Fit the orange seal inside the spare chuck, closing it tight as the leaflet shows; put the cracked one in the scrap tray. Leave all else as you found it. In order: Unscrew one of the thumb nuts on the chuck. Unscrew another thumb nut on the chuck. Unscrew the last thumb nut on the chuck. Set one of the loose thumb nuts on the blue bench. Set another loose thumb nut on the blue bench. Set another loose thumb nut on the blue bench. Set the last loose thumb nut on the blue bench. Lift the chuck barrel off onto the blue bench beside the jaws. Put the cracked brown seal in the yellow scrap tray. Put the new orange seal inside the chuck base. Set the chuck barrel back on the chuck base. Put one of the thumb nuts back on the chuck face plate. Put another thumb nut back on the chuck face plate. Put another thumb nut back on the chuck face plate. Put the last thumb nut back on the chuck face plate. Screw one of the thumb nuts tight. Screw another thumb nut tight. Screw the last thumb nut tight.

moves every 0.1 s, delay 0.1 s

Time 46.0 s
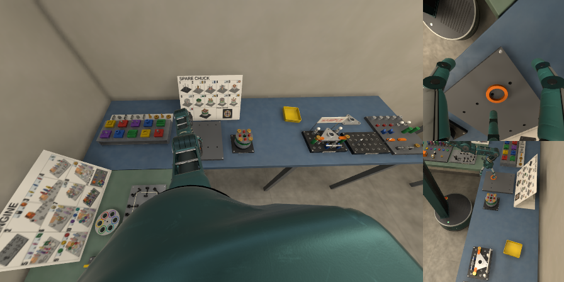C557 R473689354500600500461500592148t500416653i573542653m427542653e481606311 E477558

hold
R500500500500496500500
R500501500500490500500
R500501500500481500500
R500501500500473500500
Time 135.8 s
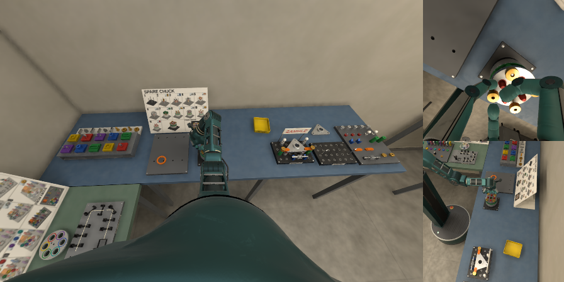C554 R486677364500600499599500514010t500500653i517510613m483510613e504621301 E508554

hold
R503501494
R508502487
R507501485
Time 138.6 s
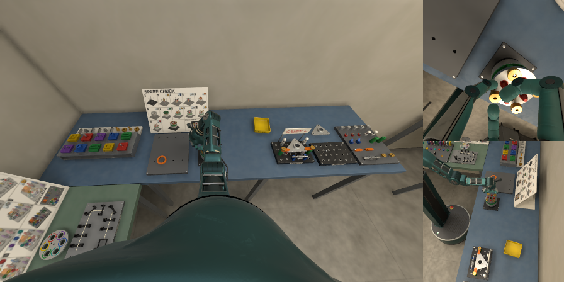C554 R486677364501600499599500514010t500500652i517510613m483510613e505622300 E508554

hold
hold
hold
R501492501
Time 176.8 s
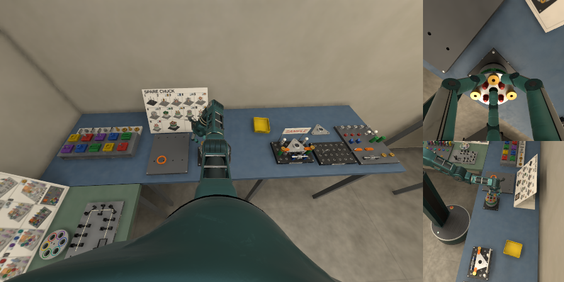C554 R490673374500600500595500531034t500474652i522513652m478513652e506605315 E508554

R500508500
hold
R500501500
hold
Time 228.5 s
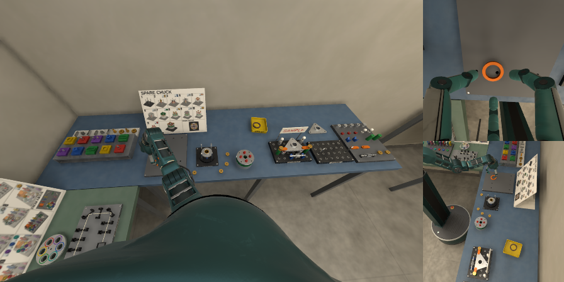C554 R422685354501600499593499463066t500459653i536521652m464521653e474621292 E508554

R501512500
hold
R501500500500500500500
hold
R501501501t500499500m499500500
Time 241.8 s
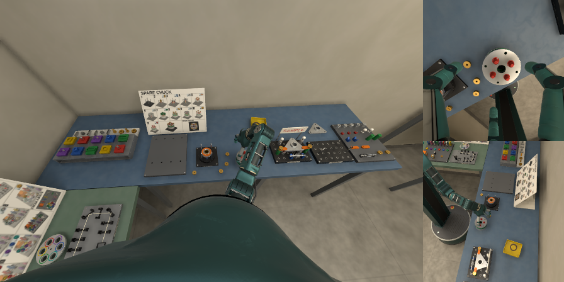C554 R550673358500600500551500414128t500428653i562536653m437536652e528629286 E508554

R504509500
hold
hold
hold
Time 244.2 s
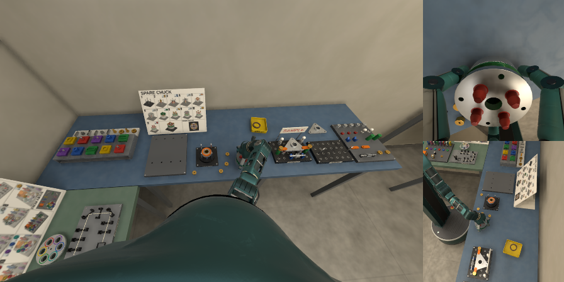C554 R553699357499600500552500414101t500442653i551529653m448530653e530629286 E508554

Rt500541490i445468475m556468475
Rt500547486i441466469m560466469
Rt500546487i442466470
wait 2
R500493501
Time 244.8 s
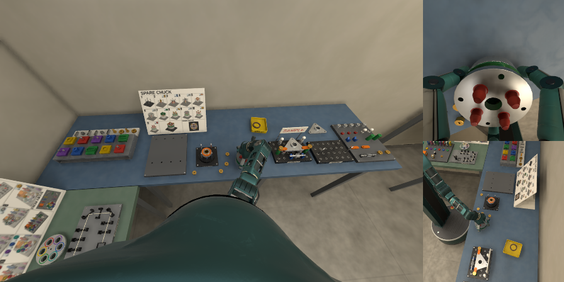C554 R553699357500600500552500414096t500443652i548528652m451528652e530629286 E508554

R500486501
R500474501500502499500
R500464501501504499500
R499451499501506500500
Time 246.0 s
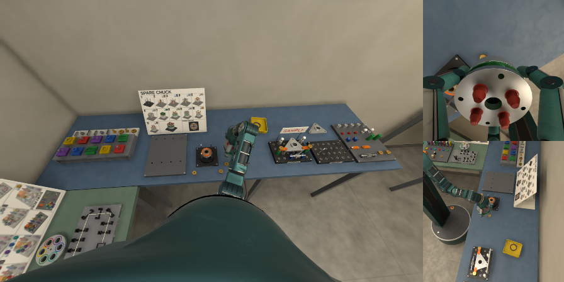C554 R530670360500600499545499410096t500443652i548528652m451528652e520632284 E508554

R450496507501497500500
R451495506500497500500
R454495506500497500500
R460495505501497500500
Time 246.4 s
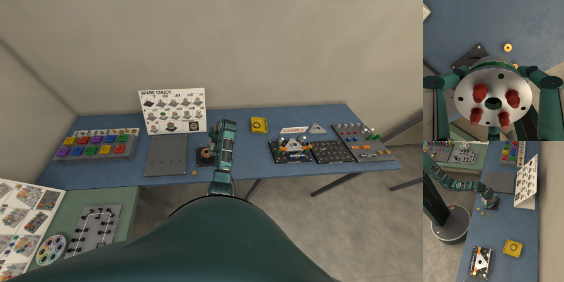C554 R508670363500600499549499413096t500443652i548528652m451528652e511633285 E508554

R468496504
R478497502500499501500
R486497501500499501500
R494496500
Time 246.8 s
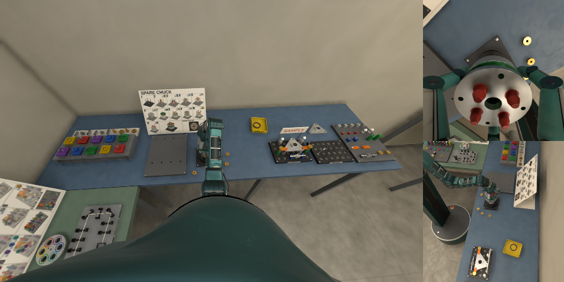C554 R496671365500600499551499414096t500443652i548528652m451528652e505632287 E508554

hold
hold
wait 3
R501494498
R501494497
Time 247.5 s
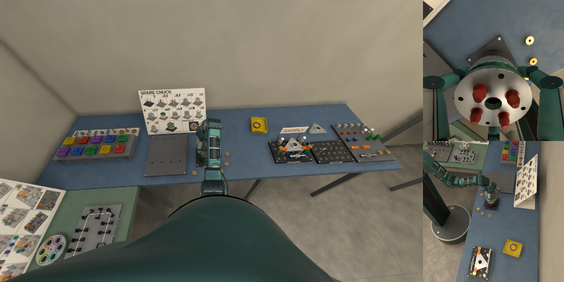C554 R495671366500600500551500414096t500443652i548528652m451528652e505632287 E508554

hold
hold
hold
R499496499
hold
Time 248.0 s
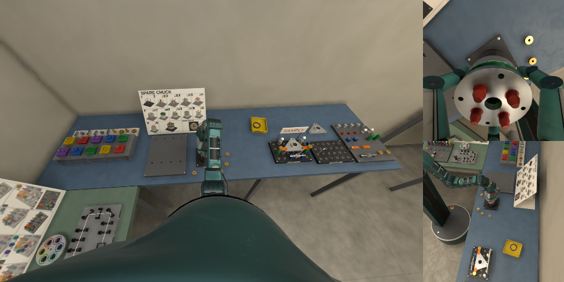C554 R495671365500600500551500414096t500443652i548528652m451528652e505632287 E508554

R499497498
R500497498
R500498498
R500499499
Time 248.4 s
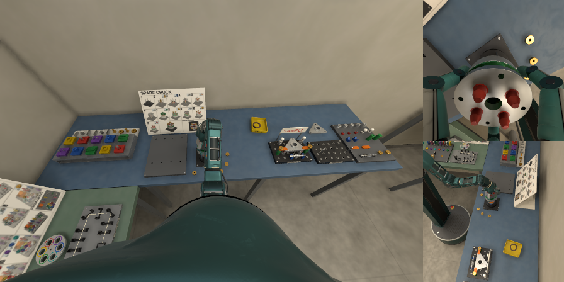C554 R495671365500600500551500414096t500443652i548528652m451528652e505632286 E508554

R500501498
R500501498501499500500
R500502499501497500500
R500501499501497500500
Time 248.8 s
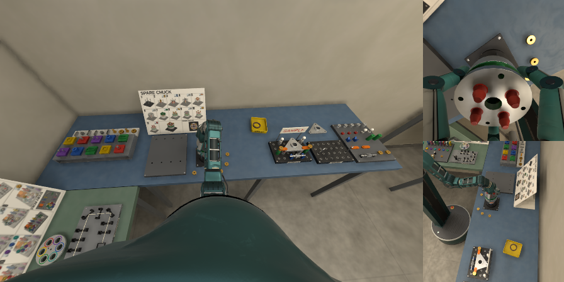C554 R495674365500600500552500414096t500443652i548528652m451528652e504633286 E508554

R500499499500502500500
R500497499500506500500
R499496499500501500500
R499496499501495500500
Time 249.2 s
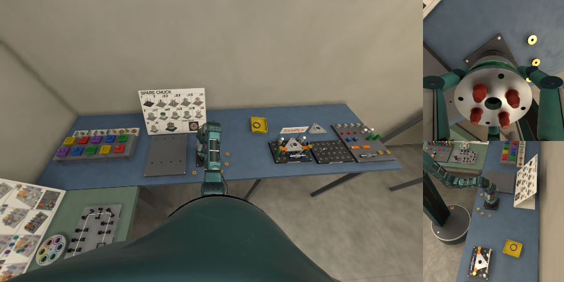C554 R495676365500600500550500413096t500443652i548528652m451528652e504633285 E508554

R500497499501499500500
R500497499500505500500
R499497499500503500500
R500496499500498500500
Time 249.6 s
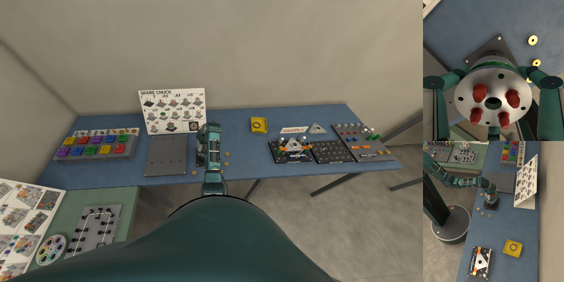C554 R495676365500600500550500413096t500443652i548528652m451528652e504633285 E508554

hold
R500495499
hold
hold
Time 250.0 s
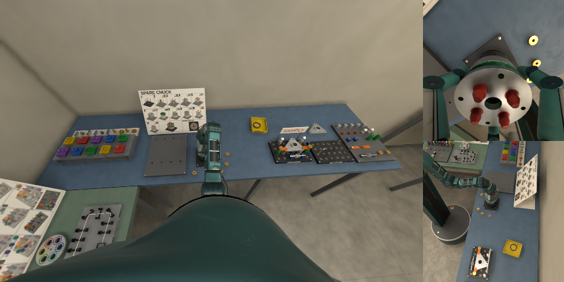C554 R495677365500600500551500414096t500443652i548528652m451528652e505633285 E508554

R500498499
R500502499
R500505499
R500505499
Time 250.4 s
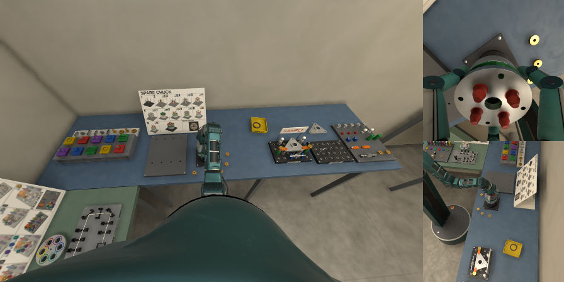C554 R495679365500600500551500414096t500443652i548528652m451528652e504633285 E508554

R500505499
R500505499
R500503499501498500500
R500501499501496500500
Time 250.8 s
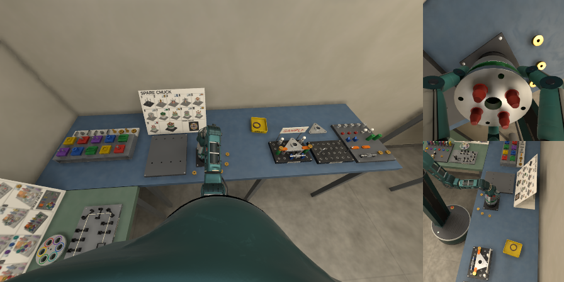C554 R495683365500600500552500414096t500443652i548528652m451528652e505633284 E508554

R500499499501501500500
R499498499500506500500
R499498499500501500500
R499497499500495500500
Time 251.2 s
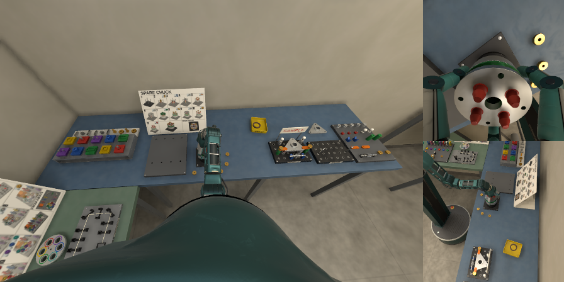C554 R495684365500600500550500413096t500443652i549528652m451528652e504634284 E508554

R500497499500499500500
R499496499501505500500
R499497499501502500500
R499497499500496500500
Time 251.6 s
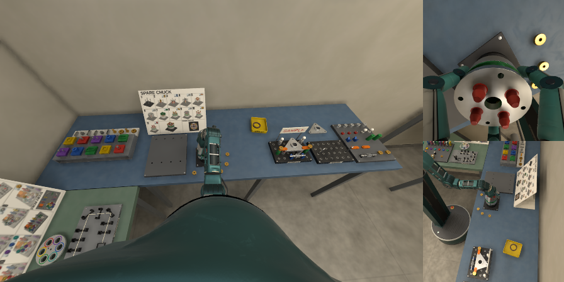C554 R495685365500600500550500413096t500443652i549528652m451528652e504634284 E508554

R500498499500497500500
R500498499500501500500
hold
hold
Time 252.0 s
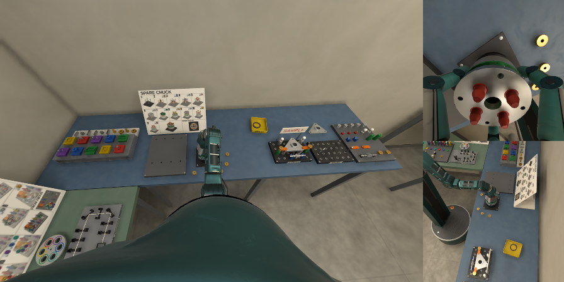C554 R495686365500600500551500414096t500443652i548528652m451528652e505634284 E508554

hold
R500497498
R501499497
R501501497
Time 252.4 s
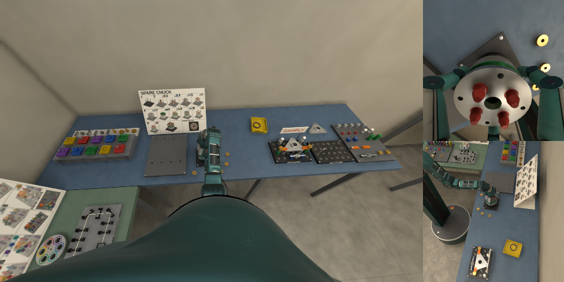C554 R495687365500600500552500414096t500443652i548528652m452528652e505634284 E508554

R500500498
R500499498
R500497498
R500496498501498500500
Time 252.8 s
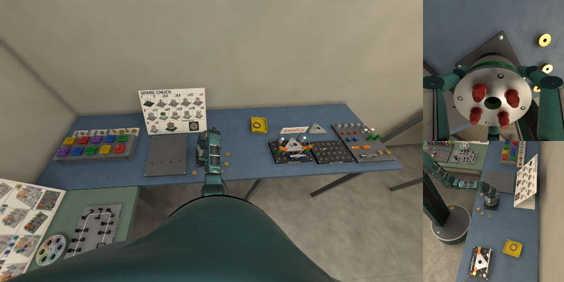C554 R495689365500600500551500414096t500443652i548528652m452528652e505634283 E508554

R500497498501497500500
R500497498500501500500
R500497498500505500500
R500497498500501500500
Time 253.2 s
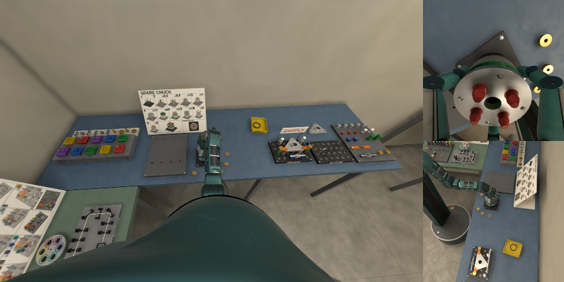C554 R495689365500600500551500414096t500443652i548528652m452528652e505634283 E508554

R500497498500495500500i442466470m557466470
R500497499501497500500i442466470m557466469
R499497499501501500500i442466470m557466469
R499496499500502499500i442466470m558465469
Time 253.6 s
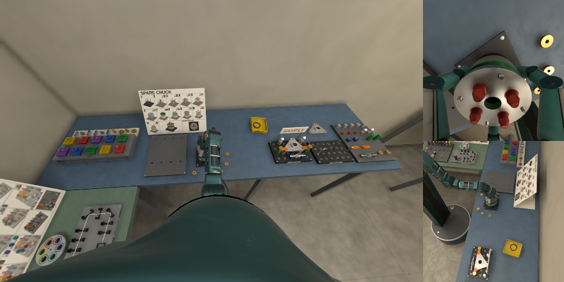C554 R495690365500600500552500415096t500443652i548528652m452528652e505634283 E508554

Ri442466470m557465469
hold
hold
R500496500i442466470m557465469
R500498500i442466470m557465469
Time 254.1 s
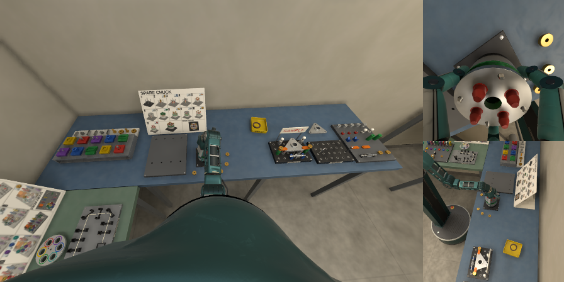C554 R495690365500600500551499414096t500443652i548528652m452528652e504634283 E508554

R500499499i442466470m557465469
R500498499i442466470m557465469
R500497499i442466470m557465469
Ri442465470m557465469
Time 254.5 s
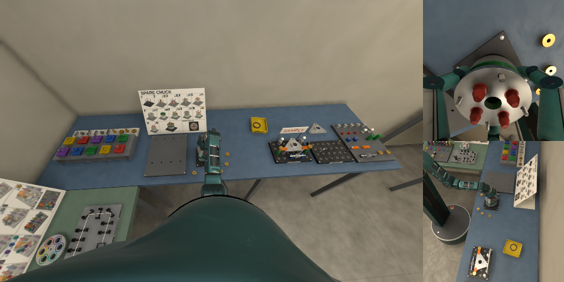C554 R495691365500600500551500414096t500443652i548528652m452528652e505634284 E508554

Ri442465470m557465469
Ri442465470m557465469
R500499499t500536493i453472482m547472482
Rt500513499i483490498m517489498
Rt500499500i500500501m500500501
R500499499500500500500t500499500i501501500m499501500
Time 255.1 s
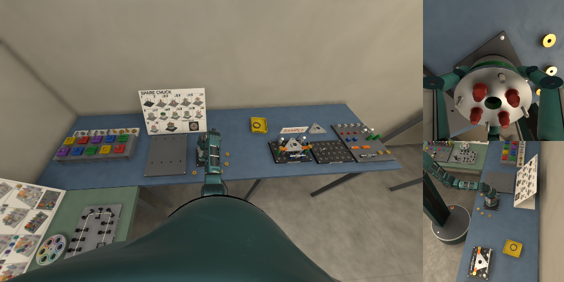C554 R495692366500600500551500414097t500442652i549528652m451528652e505634284 E508554

Rt500499500i501501500m499501500
Rt500498500i501501500m499501500
Rt500495500i504502500m496502500
Rt500489500i509505500m491505500
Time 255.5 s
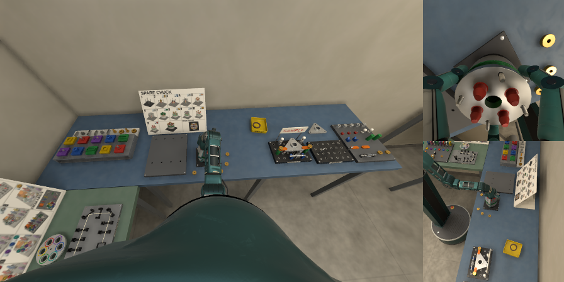C554 R495691366500600500551500414103t500440652i551530653m449530653e505634284 E508554

Rt500491500i509505500m491505500
hold
Rt500499500
hold
